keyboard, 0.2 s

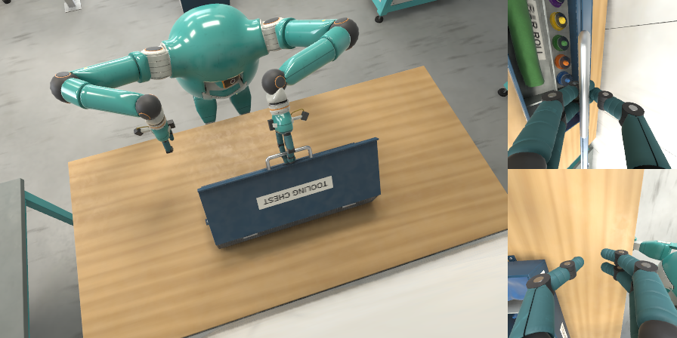R -322 1022 534, -1 100 1, -28 -1 96, 24, tips 0 -21 145, 12 20 146, -12 20 146. L 94 905 418, 21 69 -70, 19 -73 -66, 0, tips 0 4 144, 12 -5 146, -12 -5 147. Base. Camera 1180, -2 92 39, 100 2 0

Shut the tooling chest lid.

L> a4 f12 w12
